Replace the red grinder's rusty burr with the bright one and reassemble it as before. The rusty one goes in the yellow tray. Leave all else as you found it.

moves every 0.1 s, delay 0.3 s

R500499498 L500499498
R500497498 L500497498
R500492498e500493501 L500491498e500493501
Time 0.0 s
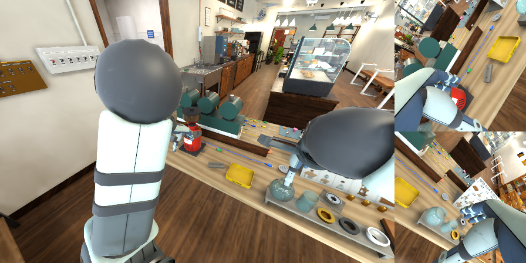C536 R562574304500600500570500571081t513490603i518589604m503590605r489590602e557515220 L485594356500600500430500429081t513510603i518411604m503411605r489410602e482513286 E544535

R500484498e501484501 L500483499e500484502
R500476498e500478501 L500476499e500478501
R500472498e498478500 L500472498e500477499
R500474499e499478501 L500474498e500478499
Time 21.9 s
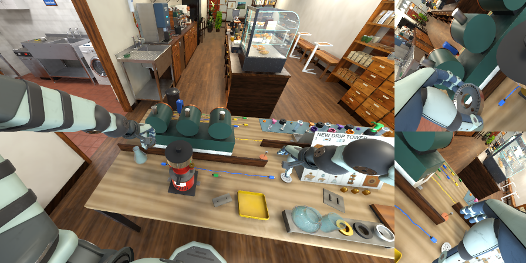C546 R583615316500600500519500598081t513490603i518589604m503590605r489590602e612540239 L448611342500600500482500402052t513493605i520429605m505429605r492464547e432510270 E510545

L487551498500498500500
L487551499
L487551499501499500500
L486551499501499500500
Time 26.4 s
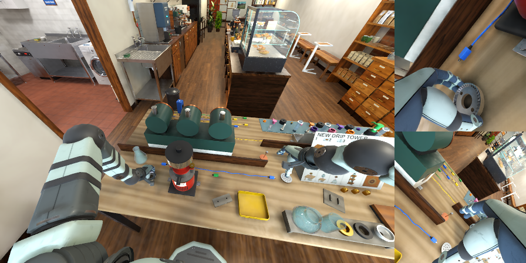C546 R583615316500600500519500598081t513490603i519589604m505590605r490543588e612540239 L431688342500600500489500401052t513494605i520429605m505429605r492464547e420572310 E510545

R499499499i500499501r500500498
R494499500500499500500t500503501i500494501m500496500
R487498501500498500500t500507501i500490501m500493500
R475495503500496500500t500510501i500489500m500490500
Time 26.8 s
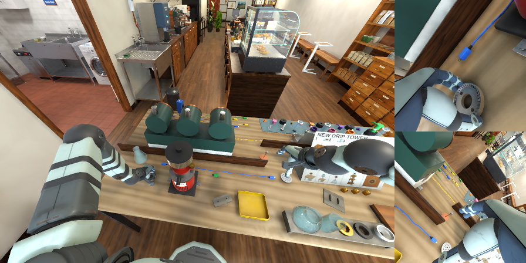C546 R583615316500600500519500598081t513489603i520589604m505590605r491533556e612540239 L431688342500600500489500401052t513494605i520429605m505429605r492464547e420572310 E510545

R464493506500495500500t500511500m500489500 L500499499
R453492508500494500500t500511500i500494499m500489500
R447492509500492500500t500504500i500497500m500495500
R444491510500491500500t500505500i500496500m500495500
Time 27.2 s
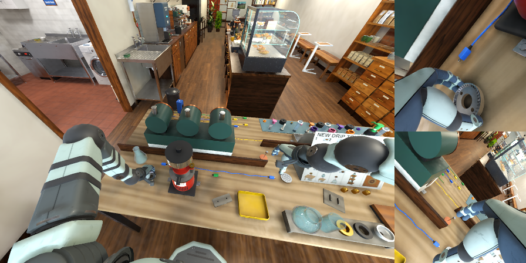C546 R576614317500600500515500599068t513498605i520576606m505581605r491533556e609537242 L431688342500600500489500401052t513494605i520429605m505429605r492464547e419572310 E510545

R444491510500492500500t500506500m500498500r500500499e464487529
R444491509500492501500t501521498i500491500m500491499r500500498e463490527
R445491509500492501500t500501500i500499500m500499500r500501500e463492524
R446490509500492500500e462493522
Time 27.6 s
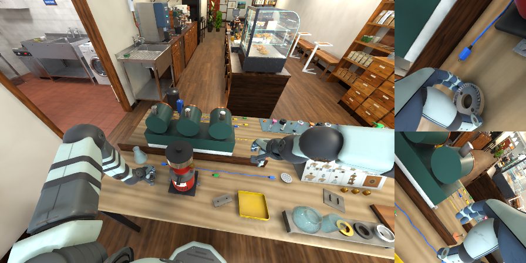C546 R555610322501600500504500600054t513506604i520572605m505573605r491533556e597529253 L431688342500600500489500401052t513494605i520429605m505429605r492464547e420572310 E510545

R446490509500492500500r500500501
R445490509500492501500m500501500
R445491509500492501500
R446492509500492500500
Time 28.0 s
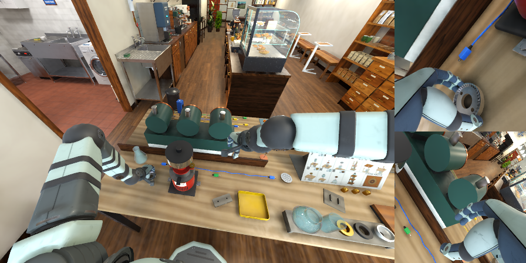C546 R532607327501600500493500600047t513511605i520569605m505570605r491534556e581524263 L431688342500600500489500401052t513494605i520429605m505429605r492464547e420571310 E510545

R447491510500491500500
R446491510500491500500
R447492509501492501500
R452493508501493501500
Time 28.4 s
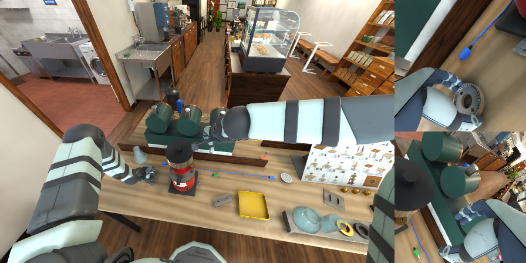C546 R509603332500600499482501598050t513508604i520570605m505571605r491534556e564523270 L431688342500600500489500401052t513494605i520429605m505429605r492464547e420571310 E510545

R459494507500494501500
R471495504500496500500
R483497502500497500500e486507505
R493498500
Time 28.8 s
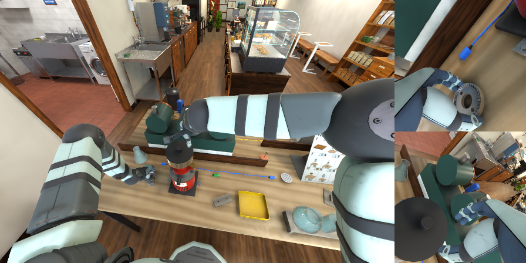C546 R488600337500600500471500596050t513508604i520570605m505571605r491534556e548525274 L432688342500600500489500401052t513494605i520429605m505429605r492464547e420571310 E510545

hold
hold
hold
hold
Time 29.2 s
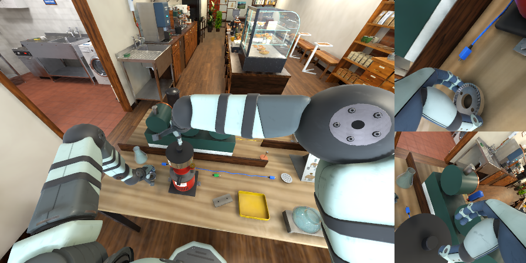C546 R481599338500600499467501594050t513508604i520570605m505571605r491534556e542528275 L432689342500600500489500401052t513494605i520429605m505429605r492464547e421571310 E510545

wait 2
R503499499
hold
R503500498
hold
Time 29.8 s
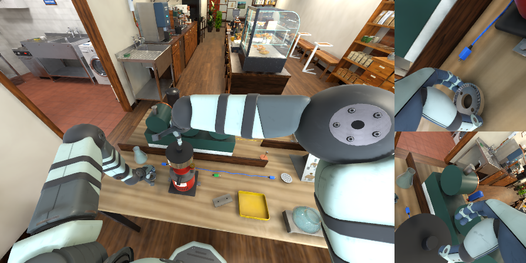C546 R481599338500600499467501594050t513508604i520570605m505571605r491534556e541528275 L432688342500600500489500401052t513494605i520429605m505429605r492464547e420572310 E510545

hold
hold
R501502497t500503500i500497500m500497500 Lt500489499i499506500m501505500
R501506496t500507500i500494500m500494500 Lt500498500i500501500m500501500
R500513493t500510500i500491500m500491500 Lt500501500i500499500m500499500
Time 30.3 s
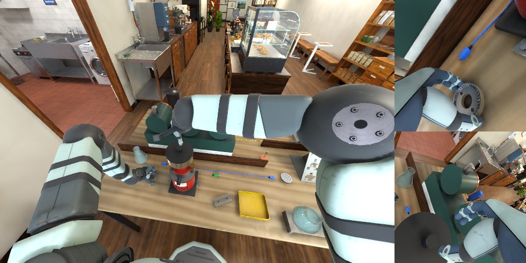C546 R481599338500600499467501594050t513508604i520570605m505571605r491534556e542527275 L432688342500600500489500401052t513494605i520429605m505429605r492464547e420572310 E510545

R500520490t500511500i500489500m500489500
R500524490t500511500i500489500m500489500 Li500499500m500499500
R501523493t500510500i500489500m500489500 Lt500501500i500499500m500498500
R501517496t500510500i500494500m500492500 Lt500504500i500496500m500495500
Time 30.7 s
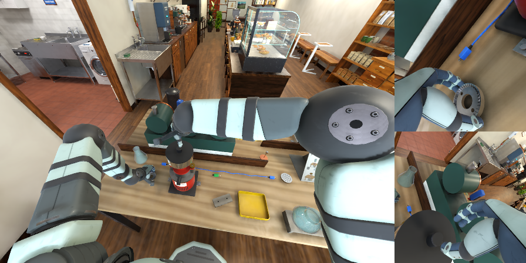C546 R481603336500600500467501594035t513516605i520563605m505563605r491534556e542528276 L432688342500600500489500401055t513496604i520428605m505429605r492464547e420571310 E510545

R501511498t500501500i500494500m500495500 Lt500508500i500492500m500490500r500501504
R501509498500500500500t500506498i500497499m500498499 Lt500505500m500493500r500502505
Rt501510496i499495498m500495497r500500498 Lt500502500r500502505
Rt501515496i499493498m500493497 Li500499500r500501505
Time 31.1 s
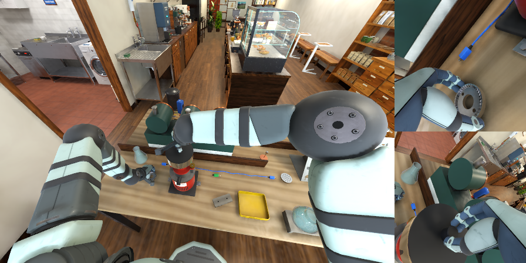C546 R481611335500600500467500595018t513523605i520554606m505554606r491534556e541531278 L432688342500600500489500401060t513498605i520425605m505425605r492464547e420572310 E510545

Rt501515496m500492498r500500497 Lr500500504
Rt501516496i499492498
Rt501517495m499491497r500500498
hold
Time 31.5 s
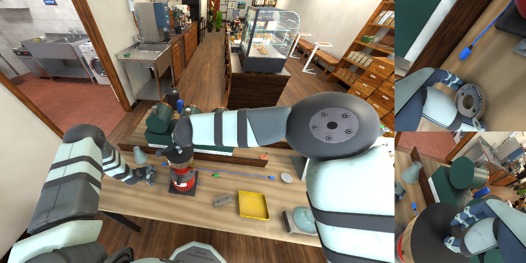C546 R481612335500600500468500595017t513523604i520552606m505553605r491534554e541532279 L432688342500600500489500401070t512502605i520420605m505420605r492467553e420572310 E510545

R502500498t502519494i498491497m500490496r500501498
R502496498
R502490498t502521494i498490497m500489496r500501498
R503482499t502522492m499488495r500501498
R507477498500501500500t502523492i498489496
R523482496500505500500t502521493i498490496m499489495r500501498
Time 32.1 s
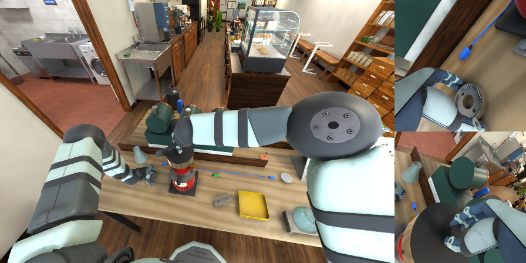C546 R481612334500600500467500595016t513523605i521551606m506553606r491535551e541531278 L432688342500600500489500401070t512502605i520420605m505420605r492466555e421571310 E510545

R541489494500510500500t502522493m499488495
R554495493500513500500t502524491i497489496m500487494e535492494
R557498492501513500500t503527490i497488496m500486494r500500499
R557502492500513500500t503527489i497487495m500485493
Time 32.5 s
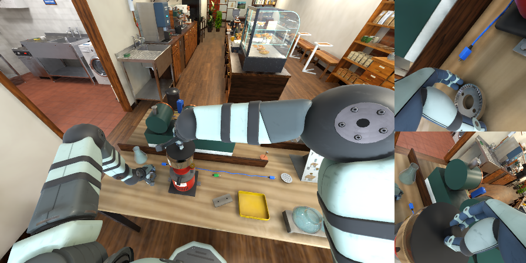C546 R485605334500600500470500595015t513524605i521551606m505553606r491536549e545527275 L432688342500600500489500401070t512502605i520420605m505420605r492466555e421571310 E510545

R556505492500513500500 L500498499
R554512492500513500500 L500494499
R552520492500512500500 L500489499
R549528493500511499500 L501483499
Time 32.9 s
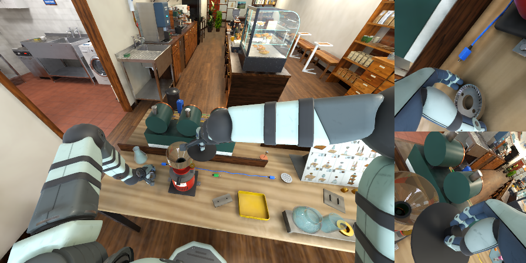C546 R507604331500600500488500599015t513524605i520551606m505553606r491536547e559523271 L431688342500600500489500401070t512502605i520420605m505420605r492466555e420571310 E510545

R547532494500511499500e524516507 L501479499
R545533494500511500500 L502475498
R545533493500510500500 L503470497501501500500
R545534493500510500500 L508461496502505500500
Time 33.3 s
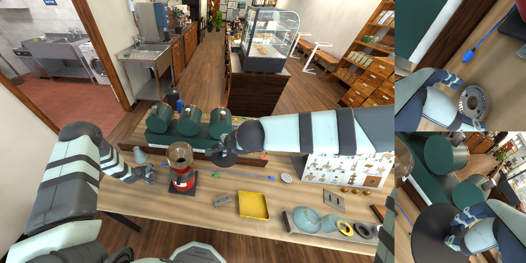C546 R528612328500600500506500600015t513524605i520551606m506553606r491536547e572525270 L431684342500600500489500401070t512502605i520420605m505420605r492466555e420568309 E510545

R545533493500511500500 L513454494502508499500
R545533493500511500500 L515450492502510498500
R545533494501510500500 L516448492502511498500
R545534494501510500500e528528499 L517448493503511499500
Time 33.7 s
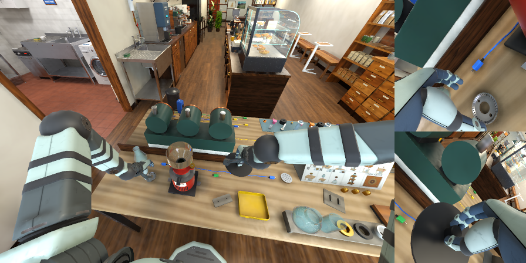C546 R547627325500600500521500598015t513524605i520551606m506553606r491536547e582533271 L433672341501600501486501401070t512502605i520420605m505420605r492466555e419556306 E510545

R545534494500510500500 L517448493503511499500
R545534494500511500500 L516449492502510498500
R545533494500511500500 L516448492502510498500
R544533493500510500500 L516448492502510498500
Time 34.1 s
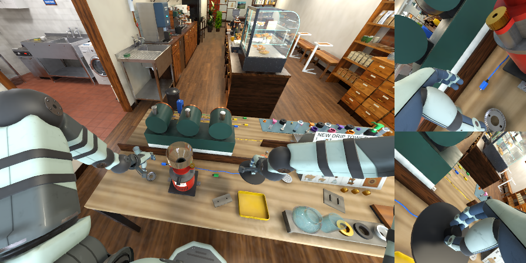C546 R565641323500600500535500594015t513524605i520551606m506553606r491536547e592542272 L439651339503600504472505404070t512502605i520420605m505420605r492466555e419538297 E510545

R544533494501510500500 L516448493503511498500
R545533494501511500500 L517450493503512498500
R544533494500511500500 L518455492503512498500
R541535495500510500500e512528496 L521470490503514498500e498490479
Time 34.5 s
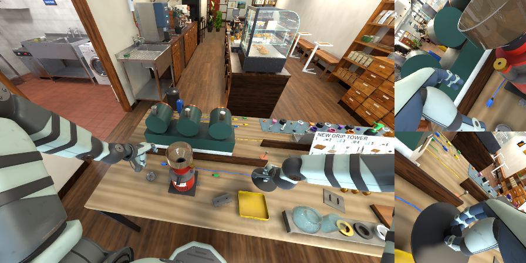C546 R584656320500600499549501587015t513524605i520551606m506553606r491536547e602553269 L446630336506600507458509410070t512502605i520420605m505420605r492466555e421522283 E510545

R535536495500509500500 L524488489504517497500e492500494
R522532497 L526499489504518497500e491507506
R509527499501502500500 L525503490504518497500
R502519500 L522502490504516497500
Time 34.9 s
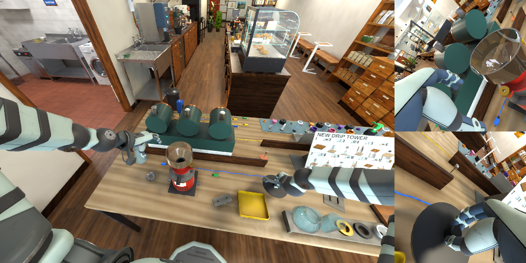C546 R602671318500600499562501579015t513524605i520551606m506553606r491536547e607563267 L453612333510599510443514419070t512502605i520420605m505420605r492466555e422513269 E510545

R500512499 L519502490504513498500
R499506499 L514501492503509499500
R499505498 L508500495501506499500
R499503499 L504500497500503499500
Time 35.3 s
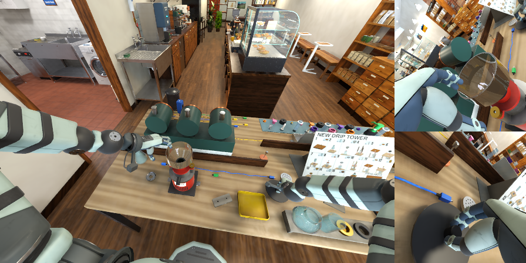C546 R609683316500600500566500575015t513524605i520551606m506553606r491536547e608572267 L464612329517598513425521437070t512502605i520420605m505420605r492466555e419515271 E510545

L501500499
hold
hold
hold
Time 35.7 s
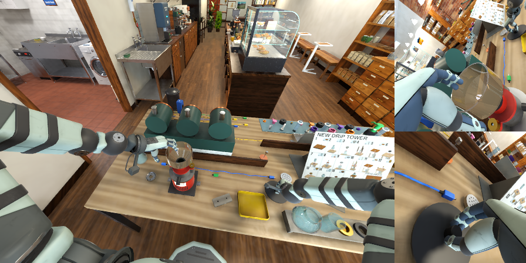C546 R609685317500600500566500575015t513524605i520551606m506553606r491536547e607574269 L469612327519597513420523445070t512502605i520420605m505420605r492466555e418516274 E510545

hold
hold
L498500499
hold
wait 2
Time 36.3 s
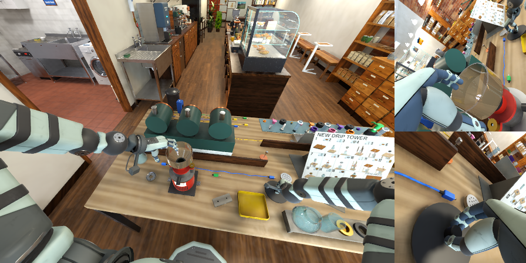C546 R609685317500600500566500575015t513524605i520551606m506553606r491536547e607574269 L469613327520597513420524445070t512502605i520420605m505420605r492466555e418517274 E510545

Rt501514496i499494498m499492497 L500503497t500497500i500504500m500504500
Rt500501500i500499500m500499500 L500507496t500495500i500505500m500505500
Rt500499500i500501500m500501500 L500514496i500505500m500505500
L499518496t500496500i500505500m500505500
Rt500500499i500501500m500501500 L499516497t500496500i500505500m500505500
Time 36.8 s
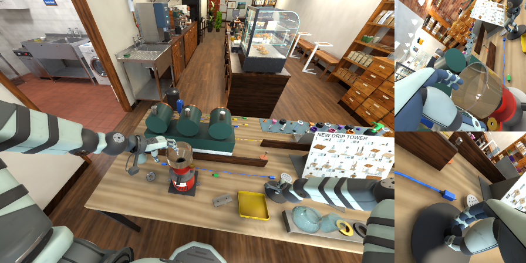C546 R609685317500600500566500575015t513524605i520551606m506553606r491536547e607574269 L468613327519597513420524445068t513501605i520421605m505420605r492466555e418517274 E510545

Rt500499500i500501500m500501500 L499511498t500496500i500505500m500505500
R500499499t500496500i499505500m500505500 L500505499t500496500i500505500m500505500
Rt500493500i499509500m500508499r500499504 Lt500496500i500505500m500505500
Rt500492499i499511499m500509499 Lt500496500i500505500m500505500
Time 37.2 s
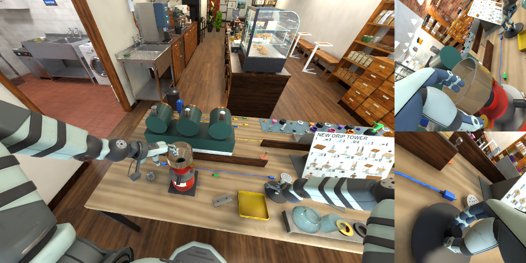C546 R608685317500600500566500575019t513522605i521552606m506555606r491536547e607574269 L468619326520597513420524445056t513496605i520428605m505427605r492466555e417520279 E510545

Rt500495499m500506499r500499504 Lt500496500i500505500m500505500
Rt500498500r500499504 Lt500496500i500505500m500505500
Rr500499504 Lt500496500i500505500m500505500
Lt500496500i500505500m500505500
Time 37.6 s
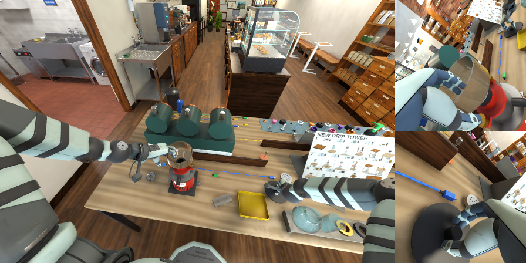C546 R608685317500600500566500575033t513516605i520561606m506562605r491535550e607574269 L469621326520597513420524445045t513491605i520434605m505433605r492466555e416522280 E510545

Rm500499500r500500502 Lt500495500i500505500m500505500
Lt500495500i500505500m500505500
Lt500495500i500505500m500505500
Lt500495500i500505500m500505500
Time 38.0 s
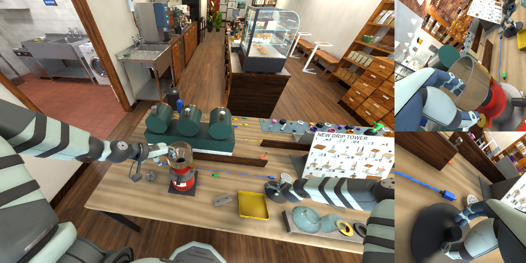C546 R608685317500600500566500575039t513514605i520565605m506565605r491534554e607574269 L469621326520597513420524445035t513487605i520440605m505439605r492466555e416522280 E510545

Lt500495500i500505500m500505500
Lt500495500i500505500m500505500
Lt500495500i500505500m500505500
Lt500495500i500505500m500505500
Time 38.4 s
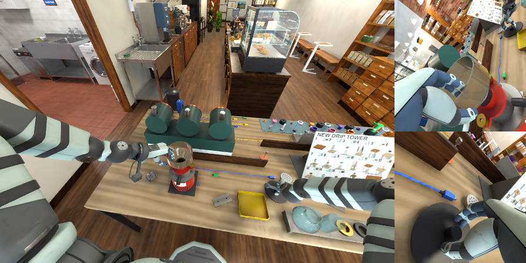C546 R608685317500600500566500575038t513514605i520565605m506564605r491534555e607574269 L469621326520597513420524445023t513481605i520446605m505445605r492466555e416521280 E510545

Lt500494500i500505500m500505500
Lt500494500i500506500m500505500
Lt500494500i500505500m500505500
Lt500494500m500504500
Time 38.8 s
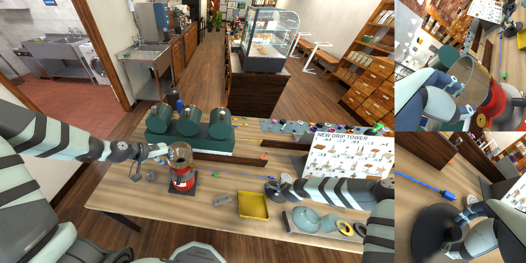C546 R608685317500600500566500575038t513514605i520565605m506564605r491534555e607574269 L469621326520597513420524445011t513475605i520452605m505451605r492466555e416521280 E510545

Lt500494498i499504498m500503498
Lt502482493i497509496m500508495r500500498
Lt503472486i496514493m499512492
Lt504470484i496515492m499514491r500500497
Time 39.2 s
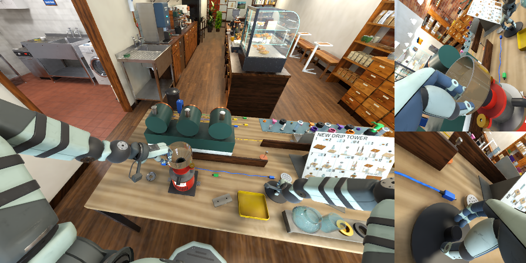C546 R608685317500600500566500575038t513514605i520565605m506564605r491534555e607574269 L469621326520597513420524445002t513471605i520456606m505456606r492466555e416521280 E510545

R500498499 Li496517492m498515491
R500494499 L499494498r500500498
R500489499 L499488499r500500498
R500484498 L499482499r500500498
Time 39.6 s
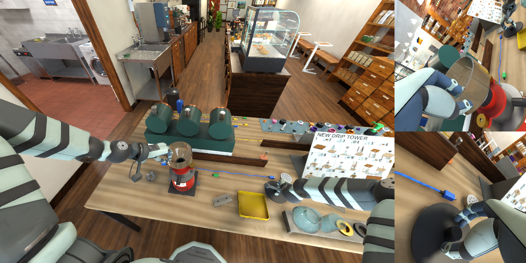C546 R608685317500600500566500575038t513514605i520565605m506564605r491534555e607574269 L469621326520597513420523445000t512468604i518457605m506456605r492466553e416521280 E510545

R499482498 L497479498
R493479499500499500500 L486479499i495516492r500500498
R484477501500497500500 L471482501e495493482
R468477503500494501500 L455489503e498496491
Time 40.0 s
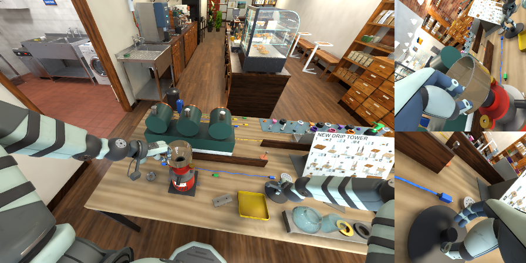C546 R609681316500600500566500575038t513514605i520565605m506564605r491534555e608571267 L468617326519597513420523445000t512468604i520457606m505456605r492466550e417519276 E510545

R454479505501491502500 L445497503r500499499e502500502
R447480506501490503500 L441502503e501505511
R447480506501490503500 L441504503e498510517
R447479505500489503500 L443510502e494518525
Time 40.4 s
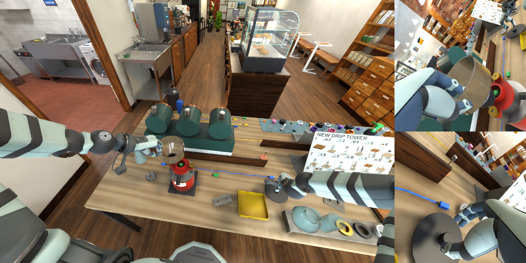C546 R602673318499600500562500578038t513514605i520565605m506564605r491534555e607565267 L458610327519597513420523445000t512468604i520458606m505456605r492466549e416515269 E510545

R448480504501489502500 L447519501t505471485r500499499e484525526
R447480505501490502500 L451529501
R446479505501490503500 L455535501
R447479505500490503500 L457539501
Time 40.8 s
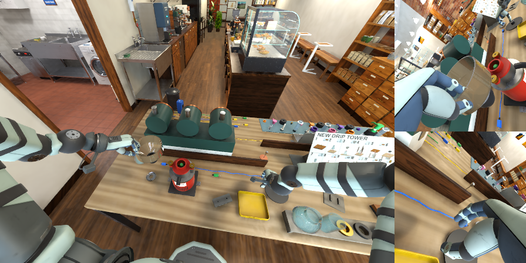C546 R580665321495600501550502587038t513514605i520565605m506564605r491534555e602560272 L434612329520597513420524445000t512468604i520458606m505456605r492465548e416519275 E510545

R447480504501490503500e475491513 L459539501
R448480505501490503500 L460539501
R449480505501489503500 L461539501
R449479506501489503500 L461539502500501500500
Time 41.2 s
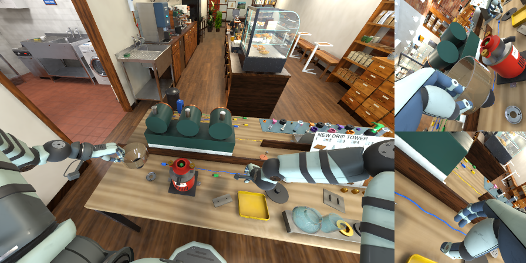C546 R558656324491600501537502593038t513514605i520565605m506564605r491534555e591554279 L415627330520597513420524445000t512468604i520458605m505456605r492464547e403533281 E510545

R449480505501490503500 L461539502
R453482504501491503500 L464535501
R458484503501492502500 L470531500
R461485503500492502500e480498505 L476527500
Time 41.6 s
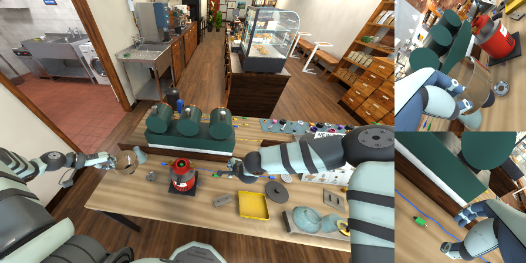C546 R536648327487599501522502598038t513514605i520565605m506564605r491534555e580550284 L398643331520597513419524446000t512468604i520458606m505456605r492464547e389553281 E510545

R459484504501491503500 L484525500
R457484504501490503500 L490522500
R457486504501491503500 L497516500
R460489503501493502500 L500510499
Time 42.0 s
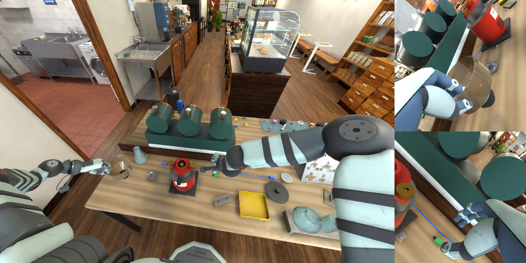C546 R518641329484599500510501600038t513514605i520565605m506564605r491534555e570547286 L385658332520597512419524446000t512468604i520458606m505456605r492464547e382573275 E510545

R471493502500495502500 L502506499
R483496501500496501500 L502504498
R493498500 L503501498
hold
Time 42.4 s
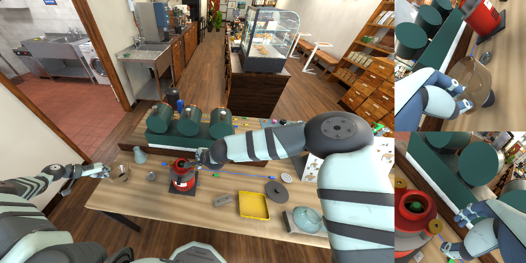C546 R500635332480598499497500600038t513514605i520565605m506564605r491534555e560546287 L381666333520597513419524446000t512468604i520458606m505456605r492464547e380582272 E510545

hold
hold
hold
hold
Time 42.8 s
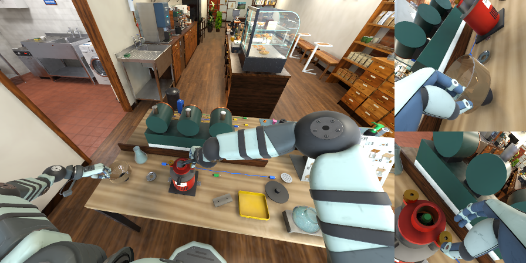C546 R495634333480598498494500600038t513514605i520565605m506564605r491534555e557546288 L381667333520597513420524446000t512468604i520458605m505456605r492464547e380583272 E510545

hold
Rt500502500i500498500m500498500 L502499498t503484494i497508497m500508496
Rt500508499i500497500m500497500 Lt499500500i500501500m500501500
Rt500501500i500500501m500499500 Lt500501500i500499500m500499500
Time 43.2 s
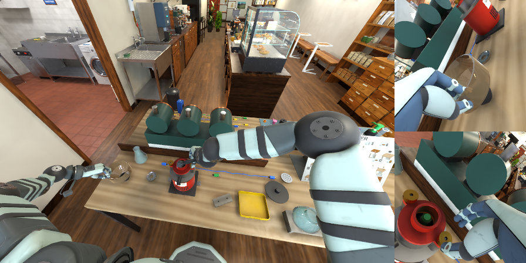C546 R495634333480598498494500600038t513514605i520565605m506564605r491534555e557546288 L381668333520597513420524446000t512468604i520458605m505456605r492464547e380583272 E510545

Rt500504499i500499500m500498500
Rt500498500m500500501 Lt500499499i500498500m500499499
Ri500499500 Lt500499499i501495501m500498500
Rm500501500 Lt500503499i501491500m499494500
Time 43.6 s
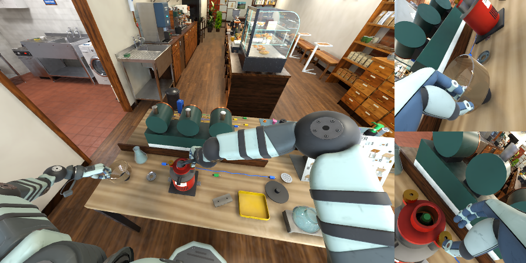C546 R495634333480598498494500600032t513518604i520563605m506562605r491534555e557546288 L381668333520597513420524446002t512471605i520457606m505456606r492464547e380584272 E510545

Lt501507499i501485498m500491500r500501504
Lt501510500i500483499m500489500r500502505
Lt500511500m501489500r500502506
Lm500492500r500501505
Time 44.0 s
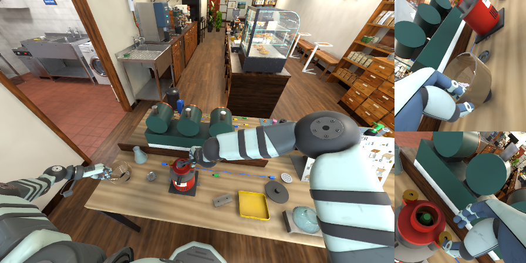C546 R495634333480598498494500600033t513517604i520563605m506562606r491534555e557546288 L381668333520597513420524446005t512472604i520455606m505453605r492464547e380584272 E510545

Lt500503500m500495500
hold
hold
hold
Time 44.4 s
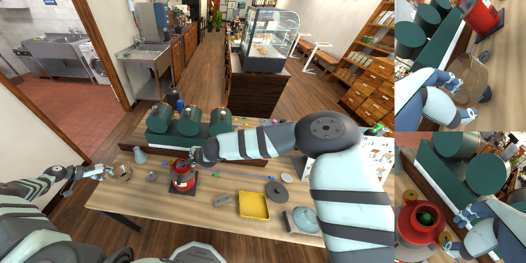C546 R495634333480598498494500600034t513516604i520563605m506563605r491534555e557546288 L381668333520597513420524446031t512483604i520439605m505440605r492467553e380584272 E510545

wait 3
L502495499
L502490499
L503484499
L503480498
L505477498
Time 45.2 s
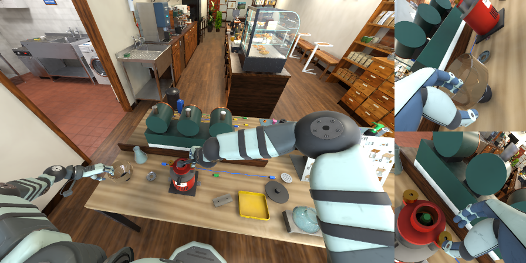C546 R495634333480598498494500600034t513516604i520563605m506563605r491534555e557546288 L381667333520597513420524446033t512484604i520438605m505438605r492466555e380583272 E510545

L508474499500499500500
L519475499498497500500
L534479500496493500500
L546482500495491500500e523452522
